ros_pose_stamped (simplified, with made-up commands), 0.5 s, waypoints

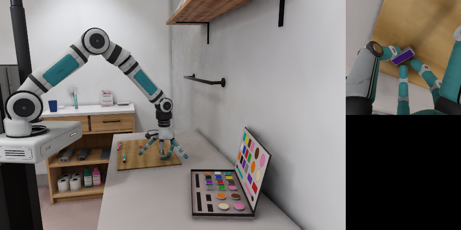R 530 315 31, 0 0 -100, 10 99 0, 28, tips 0 -22 146, 113 -37 129, 13 17 147, -13 18 147, -112 -36 130. Base. Camera 717 -851 474, -12 97 -20, 99 12 -2
pose: {position: {x: 0.5305, y: 0.3145, z: 0.0310}, orientation: {x: -0.051, y: -0.999, z: 0.000, w: 0.000}}
gripper: {position: 0.0276}
thumb: {thumb_x: 0.0000, thumb_y: -0.0219, thumb_z: 0.1465}
index: {index_x: 0.1133, index_y: -0.0368, index_z: 0.1286}
middle: {middle_x: 0.0129, middle_y: 0.0174, middle_z: 0.1469}
ring: {ring_x: -0.0128, ring_y: 0.0177, ring_z: 0.1469}
little: {little_x: -0.1117, little_y: -0.0359, little_z: 0.1304}
base: {forward: 0.0000, left: 0.0000, turn_left: 0.000}

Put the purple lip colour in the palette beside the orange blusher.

pose: {position: {x: 0.5304, y: 0.3137, z: 0.0254}, orientation: {x: -0.051, y: -0.999, z: 0.000, w: 0.000}}
gripper: {position: 0.0117}
thumb: {thumb_x: 0.0000, thumb_y: -0.0154, thumb_z: 0.1456}
index: {index_x: 0.1123, index_y: -0.0368, index_z: 0.1296}
middle: {middle_x: 0.0082, middle_y: 0.0119, middle_z: 0.1461}
ring: {ring_x: -0.0082, ring_y: 0.0116, ring_z: 0.1462}
little: {little_x: -0.1131, little_y: -0.0363, little_z: 0.1294}
